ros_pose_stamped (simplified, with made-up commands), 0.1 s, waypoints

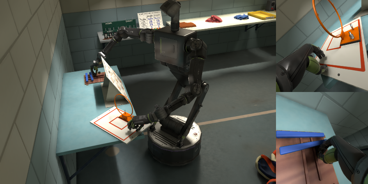R 288 -755 734, 1 1 -100, 29 -96 0, 5, tips 16 37 124, 24 58 125, 7 57 125, -10 40 59, -21 40 54. L 631 137 738, 26 -31 -91, -57 71 -41, 30, tips 15 -25 124, 24 -69 125, 6 -70 125, -10 -40 66, -22 -39 59. Base. Camera 1428 1037 1724, -59 -62 -51, -70 71 -6
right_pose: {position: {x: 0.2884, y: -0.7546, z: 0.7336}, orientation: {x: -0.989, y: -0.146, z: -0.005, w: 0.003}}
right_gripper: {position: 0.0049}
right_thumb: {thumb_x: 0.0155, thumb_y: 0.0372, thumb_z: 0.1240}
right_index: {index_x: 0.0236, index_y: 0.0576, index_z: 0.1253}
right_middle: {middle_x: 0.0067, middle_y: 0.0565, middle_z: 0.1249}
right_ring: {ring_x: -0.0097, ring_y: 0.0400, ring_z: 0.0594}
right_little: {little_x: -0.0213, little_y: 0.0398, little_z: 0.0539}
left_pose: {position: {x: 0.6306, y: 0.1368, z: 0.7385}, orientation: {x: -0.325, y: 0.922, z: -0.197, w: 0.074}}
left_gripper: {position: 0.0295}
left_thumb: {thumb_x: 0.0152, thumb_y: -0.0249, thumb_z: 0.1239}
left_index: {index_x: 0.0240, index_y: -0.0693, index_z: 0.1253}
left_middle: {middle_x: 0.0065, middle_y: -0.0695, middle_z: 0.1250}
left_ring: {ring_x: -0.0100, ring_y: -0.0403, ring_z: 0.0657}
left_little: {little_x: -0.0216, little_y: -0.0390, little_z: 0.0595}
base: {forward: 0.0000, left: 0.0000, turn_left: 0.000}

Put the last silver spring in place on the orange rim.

right_pose: {position: {x: 0.2887, y: -0.7546, z: 0.7341}, orientation: {x: -0.989, y: -0.147, z: -0.006, w: -0.002}}
right_gripper: {position: 0.0000}
right_thumb: {thumb_x: 0.0155, thumb_y: 0.0440, thumb_z: 0.1221}
right_index: {index_x: 0.0228, index_y: 0.0540, index_z: 0.1242}
right_middle: {middle_x: 0.0060, middle_y: 0.0532, middle_z: 0.1233}
right_ring: {ring_x: -0.0098, ring_y: 0.0402, ring_z: 0.0584}
right_little: {little_x: -0.0212, little_y: 0.0407, little_z: 0.0523}
left_pose: {position: {x: 0.6280, y: 0.1376, z: 0.7297}, orientation: {x: -0.320, y: 0.924, z: -0.195, w: 0.073}}
left_gripper: {position: 0.0412}
left_thumb: {thumb_x: 0.0172, thumb_y: -0.0139, thumb_z: 0.1259}
left_index: {index_x: 0.0240, index_y: -0.0695, index_z: 0.1253}
left_middle: {middle_x: 0.0064, middle_y: -0.0697, middle_z: 0.1251}
left_ring: {ring_x: -0.0101, ring_y: -0.0404, ring_z: 0.0658}
left_little: {little_x: -0.0213, little_y: -0.0391, little_z: 0.0595}
base: {forward: -0.0005, left: -0.0001, turn_left: 0.000}
